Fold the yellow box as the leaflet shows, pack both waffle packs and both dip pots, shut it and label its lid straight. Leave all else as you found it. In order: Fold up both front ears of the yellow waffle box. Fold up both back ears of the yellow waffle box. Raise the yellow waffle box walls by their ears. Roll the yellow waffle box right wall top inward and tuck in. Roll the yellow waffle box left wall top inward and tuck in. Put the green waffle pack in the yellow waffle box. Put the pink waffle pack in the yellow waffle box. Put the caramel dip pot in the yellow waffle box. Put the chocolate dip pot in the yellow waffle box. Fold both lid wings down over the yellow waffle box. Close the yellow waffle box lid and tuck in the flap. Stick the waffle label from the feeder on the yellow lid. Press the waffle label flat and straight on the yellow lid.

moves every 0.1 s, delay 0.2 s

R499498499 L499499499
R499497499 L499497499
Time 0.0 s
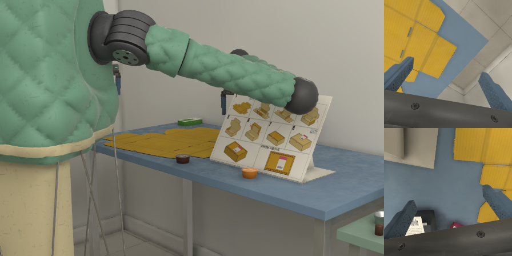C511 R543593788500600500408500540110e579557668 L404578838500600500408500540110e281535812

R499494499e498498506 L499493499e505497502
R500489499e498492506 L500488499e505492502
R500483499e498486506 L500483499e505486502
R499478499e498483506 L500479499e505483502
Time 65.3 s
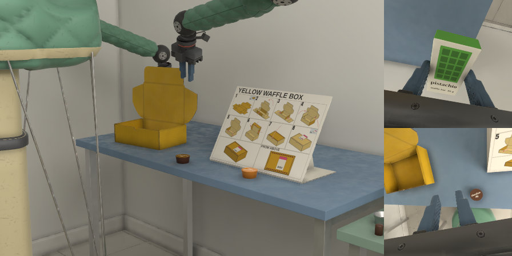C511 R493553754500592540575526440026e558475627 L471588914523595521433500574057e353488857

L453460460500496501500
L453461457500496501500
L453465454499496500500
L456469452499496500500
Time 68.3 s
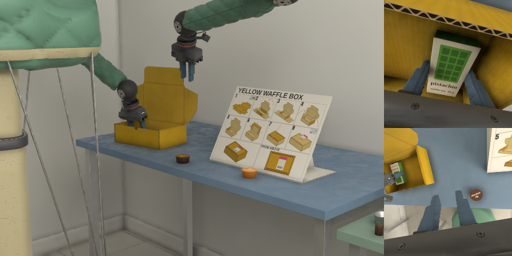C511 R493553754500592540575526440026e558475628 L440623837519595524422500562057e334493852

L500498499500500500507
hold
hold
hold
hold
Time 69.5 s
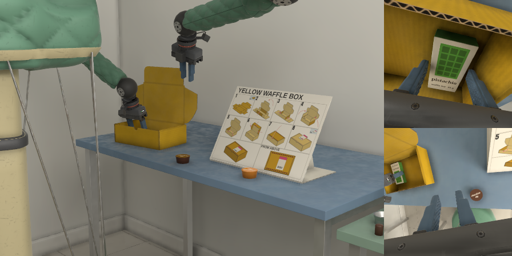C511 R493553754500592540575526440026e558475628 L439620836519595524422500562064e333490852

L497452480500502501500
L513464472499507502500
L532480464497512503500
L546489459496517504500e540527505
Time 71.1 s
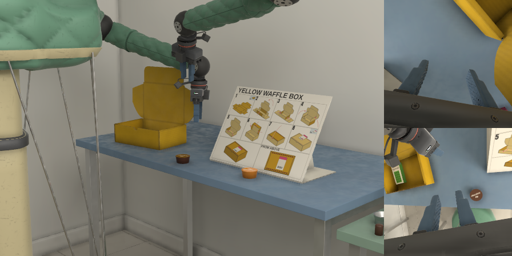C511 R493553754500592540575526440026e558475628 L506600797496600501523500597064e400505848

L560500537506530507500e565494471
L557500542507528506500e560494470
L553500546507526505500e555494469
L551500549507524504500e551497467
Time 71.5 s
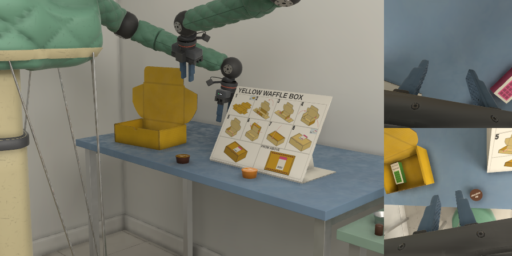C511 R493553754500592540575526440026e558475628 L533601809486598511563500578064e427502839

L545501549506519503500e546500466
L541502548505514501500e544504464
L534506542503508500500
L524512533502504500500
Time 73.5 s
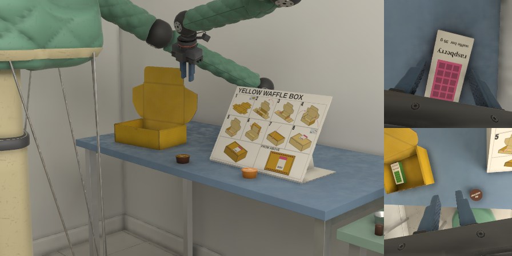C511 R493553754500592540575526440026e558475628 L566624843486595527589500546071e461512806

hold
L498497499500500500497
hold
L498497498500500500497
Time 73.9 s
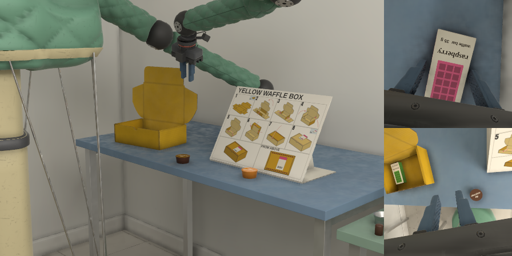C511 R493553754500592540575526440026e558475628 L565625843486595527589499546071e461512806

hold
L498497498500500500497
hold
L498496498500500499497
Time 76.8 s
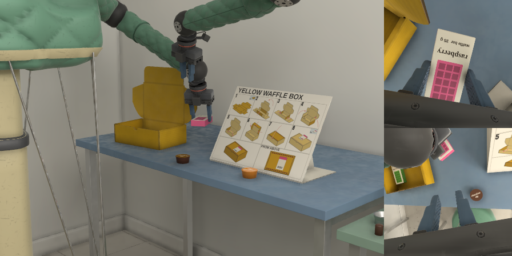C511 R493553754500592540575526440026e558475628 L503599795511595529594499466057e412491849

L434494531500518500500e429477518
L439495539500511501500
L444498543500506501500
L448503546
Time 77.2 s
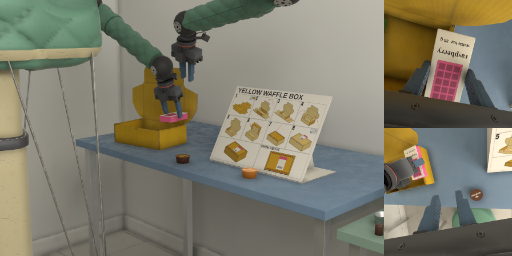C511 R493553754500592540575526440026e558475628 L476596805520595524580499440057e384481859

L459512540
L473525527
L487539513e508511499
L495549505
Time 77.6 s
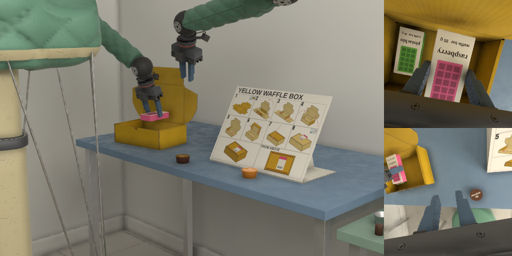C511 R493553754500592540575526440026e558475628 L456600822520595524578499437057e357474860

L499548500
L499537498
L499522498
L499509498
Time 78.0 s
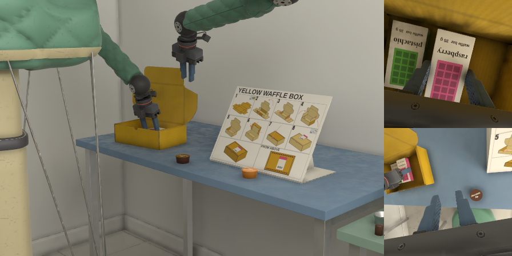C511 R493553754500592540575526440026e558475628 L454619825519595524578500438057e361481859

hold
hold
hold
hold
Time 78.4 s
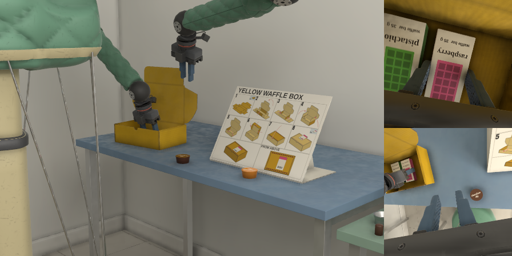C511 R493553754500592540575526440026e558475628 L454623825520595524578499438057e364485859

hold
hold
hold
R499498498500500500540 L500498499500500500507
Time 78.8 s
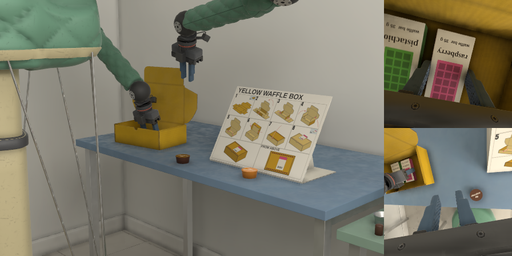C511 R493553754500592540575526440026e558475628 L454623825519595524578500438057e364485859

R499498498500500500540
R499499498500500500540
R499499498500500500533 L499499499
hold
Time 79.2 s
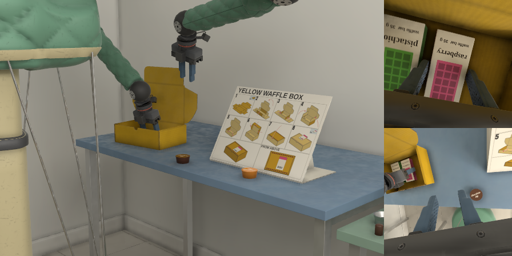C511 R493553754500592539575526440045e558475628 L455623825519595523578499438064e364485859

hold
R500499499
hold
hold
R501500496 L499495498
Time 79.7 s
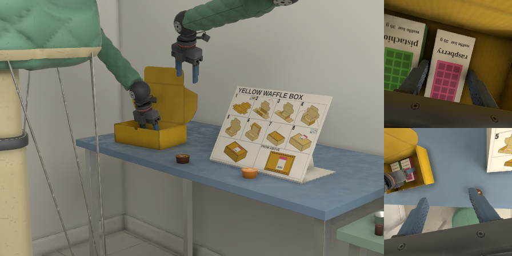C511 R493553754500592539575526440067e558475628 L454623825519595524578499438064e364485859

R504503492 L498490497
R511510484500500499500 L495477493
R517517475 L493465489
R526523465499500498500 L491453487
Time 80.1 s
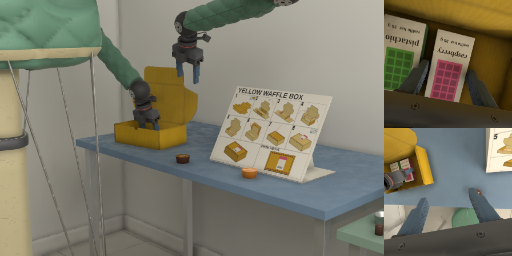C511 R494554753500592539575526440067e558475626 L454622825519595524578499438064e363484859

R532528458497500497500 L488447487e478476503
R536532453496500496500 L481451494500500499500
R536532452496500495500 L475463504499500498500
R537531452496500495500 L464477519497500497500
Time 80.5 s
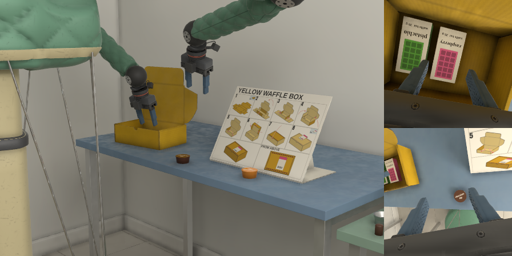C511 R504563740503593538576523439067e558477611 L451605820520595524578499438064e354476860

R538531451496500494500e494497463 L454487532496500496500
R538531452496500494500 L448495540496500494500
R539533451496500494500 L446497543495500493500
R537533452496500495500 L451498538496500494500
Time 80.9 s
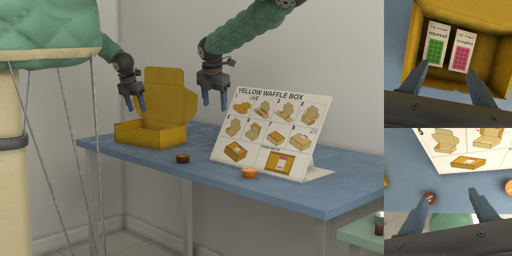C511 R519576721509594533577514438067e556477594 L437594827523595521578494438064e331467857

R538536451496500495500 L455497535496499495500
R535537455496500496500 L467496526
R530537462497500497500 L478496517499500499500
R521534473498501498500 L489498508
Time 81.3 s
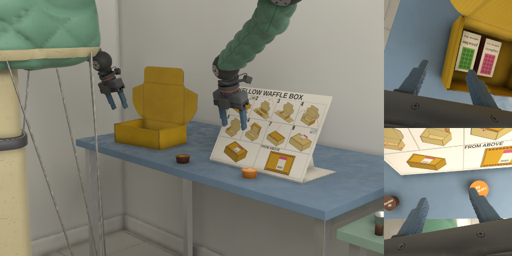C511 R535590701516595527578505438067e551477578 L417593843532594515577484439064e306458847

R512529484 L495499503
R505518492500500499500
hold
hold
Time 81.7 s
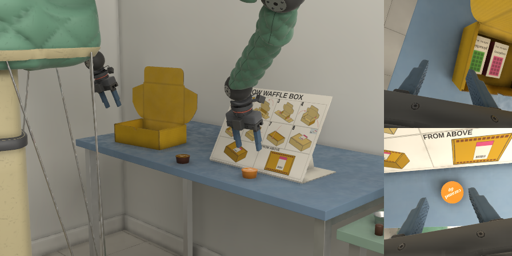C511 R544605690519595524578501437067e549482573 L411593848532594514577482439064e300455844

hold
R499499498
L500498498
R499500499 L500498498
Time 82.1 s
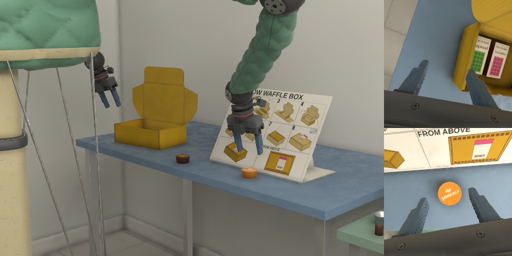C511 R545607689520595524578500438067e548482573 L411593848532594514577482439064e300455844

hold
hold
L499498498
hold
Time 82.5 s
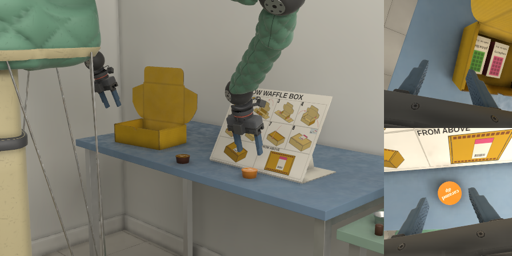C511 R545607689519595524578500438067e548483573 L411593848532594514577482439064e300455844

hold
R499503498
R499510499
R500519499
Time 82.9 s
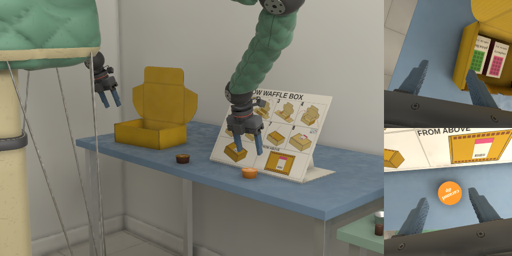C511 R545607689520595524578500438067e548483573 L410592848532594514577482439064e300455844

R501525500499500500500
R501526499
R500523499
R499520498
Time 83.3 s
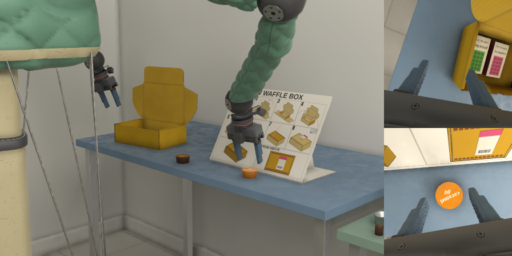C511 R545615690519595523578500438067e548487575 L411592848532594514577482439064e300455844

R499518498
R499510498
R500503499
hold
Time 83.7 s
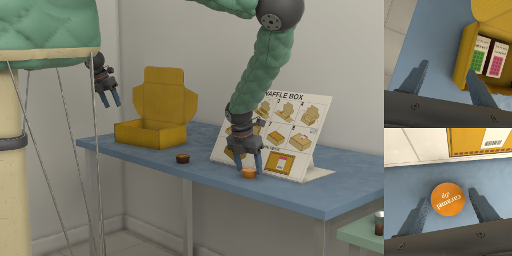C511 R545624689519595523578499438067e548492578 L411592848532594514577482439064e300455844

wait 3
R499499499501500500497
hold
hold
R500499498500500500497
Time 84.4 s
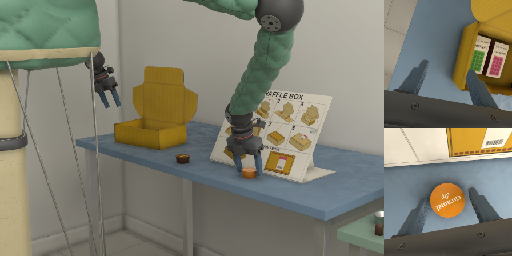C511 R545624689519595524578500438067e548493579 L411592848532594514577482439064e300455844

hold
R500499499500500500497
hold
R499499499500500500497
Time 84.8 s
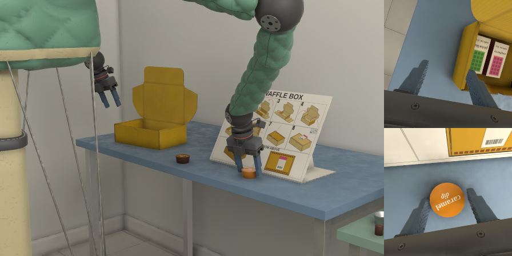C511 R545624689519595524578500438062e548493578 L411592848532594514577482439064e300455844

hold
R499499499500500500497
hold
R500499499500500500497
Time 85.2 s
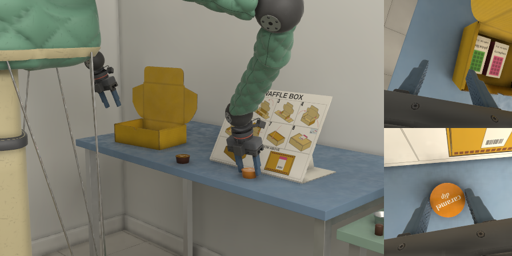C511 R545624689519595524578500438056e548493578 L411592848532594514577482439064e300455844

hold
hold
hold
hold
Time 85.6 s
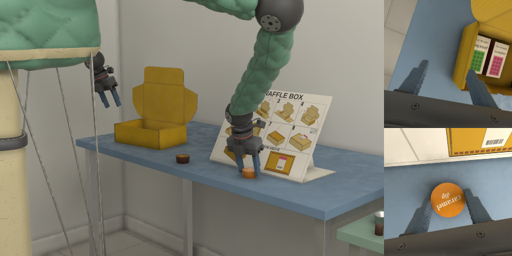C511 R545624689519595524578500438052e548493579 L411592848532594514577482439064e300455844

hold
hold
R499498499
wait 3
R500495499
R499489500
R495479504
R488471511e506488508
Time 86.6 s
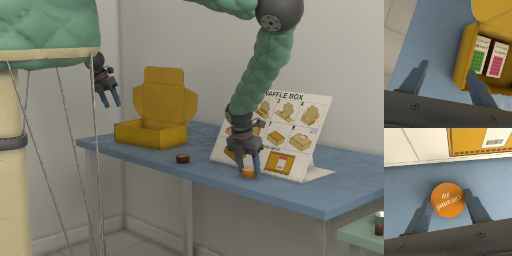C511 R545624689519595524578500438052e548492578 L411592848532594514577482439064e300455844

R475472526e508496522
R463480540e509507537
R457487551e509515550
R457490554 L500499499
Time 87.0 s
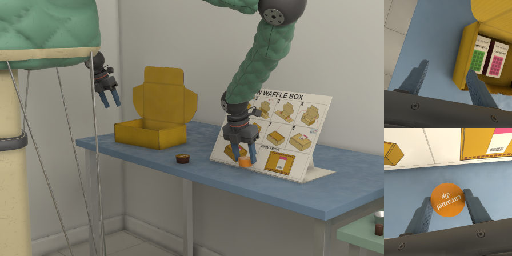C511 R540614695519595524578500437052e549489581 L410592848532594514577482439064e300455844

R456491556
R457492556
R460491556
R461491558
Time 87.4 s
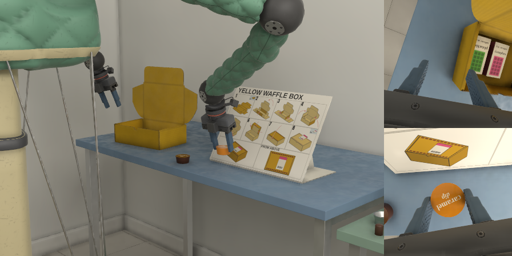C511 R522610717519595523578500437052e552496601 L411593848532594514577482439064e300455844

R462491559501499499500
R464491560
R466489561
R467488561
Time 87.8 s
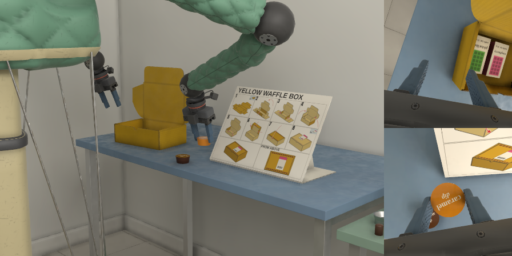C511 R506607741520595524578500438052e551503627 L411593848532594514577482439064e300455844

R468488561
R469488561
R470486563
R471486563
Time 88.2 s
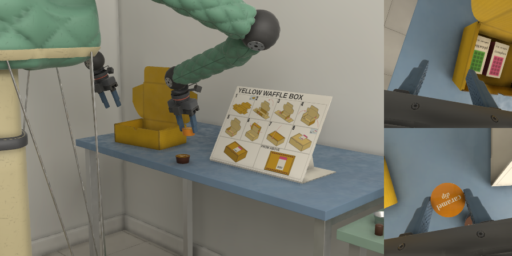C511 R493603767520595524579499438052e544507653 L411593848532594514577482439064e300455844

R472487562
R473488562
R473492559
R476500552501500500500
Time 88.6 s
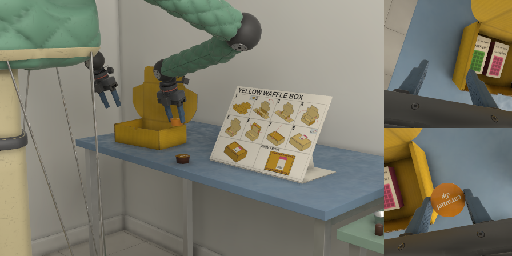C511 R481599793520595524579499438052e534508678 L411593848532594514577482439064e300455844

R483519534
R493536516e473519520
R498548503e476524510
R500549498e477525506
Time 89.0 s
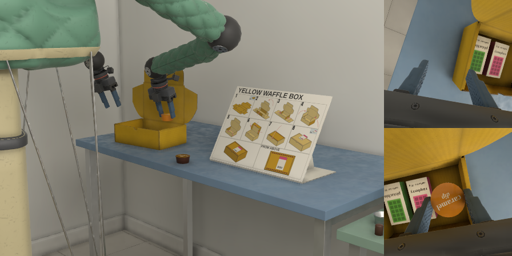C511 R471600815519595524579499438052e521511696 L411593848532594514577482439064e300455844

R500542497
R500528498
R500515498
hold
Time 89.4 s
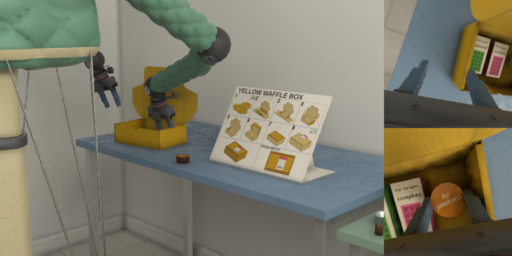C511 R470619816519595524579500438052e513520698 L411592848532594514577482439064e300455844

hold
hold
hold
hold
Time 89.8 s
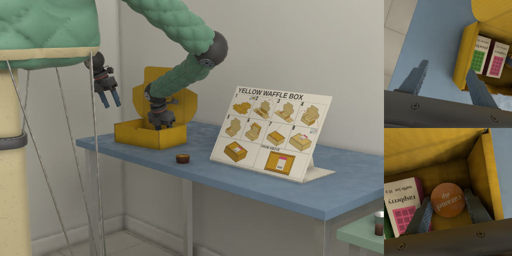C511 R470623816520595525579500438052e512522698 L410593848532594514577482439064e300455844

hold
R500498499
hold
hold
hold
R500498498500500500508
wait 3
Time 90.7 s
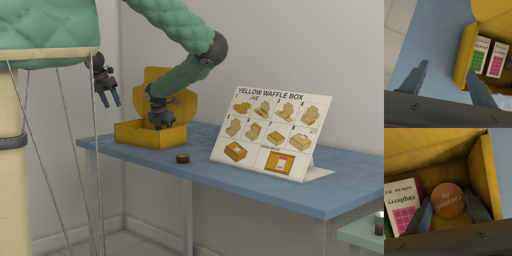C511 R471623816519595524579500438059e512522697 L411593848532594514577482439064e300455844

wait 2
R499495498
R498490497
R496478493
R492463489
R490450486
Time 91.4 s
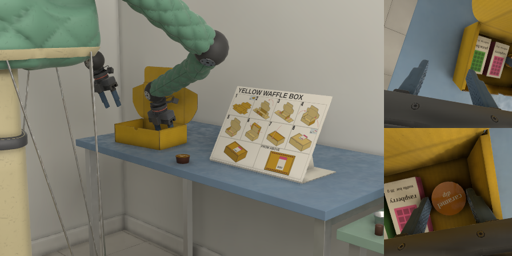C511 R470622816519595524579500438060e513521697 L411593848532594514577482439064e300455844

R488444484
R494450474
R503467459
R513483444
